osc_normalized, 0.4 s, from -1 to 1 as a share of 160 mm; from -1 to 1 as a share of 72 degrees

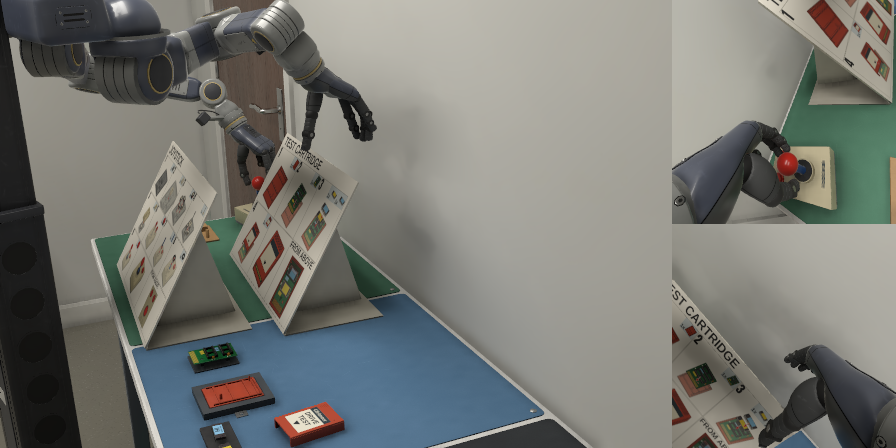R 392 -330 322, 0 0 -100, 100 0 0, 96, tips 15 -12 123, 21 106 124, 4 106 125, -13 107 122, -28 104 102. L 518 164 109, 0 0 -100, -51 86 0, 41, tips 15 -19 124, 23 -74 126, 6 -75 125, -10 -41 64, -21 -39 59. Base. Camera -440 -1483 666, 55 76 -34, 80 -59 -4

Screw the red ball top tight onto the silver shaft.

[0.000, 0.000, 0.000, 0.000, 0.000, 0.000, -1.00, 0.000, 0.000, 0.000, 0.000, 0.000, 0.000, 0.000, 0.000, 0.000, 0.000, 0.000, 0.000, 0.000, 0.000, 0.000, -0.006, -0.005, -0.003, -0.004, 0.002, 0.393, 0.15, 0.000, 0.000, 0.000, 0.000, 0.000, 0.000, 0.000, 0.000, 0.000, 0.001, 0.008, 0.010, 0.000, 0.001, 0.006, 0.000, 0.000, 0.000]
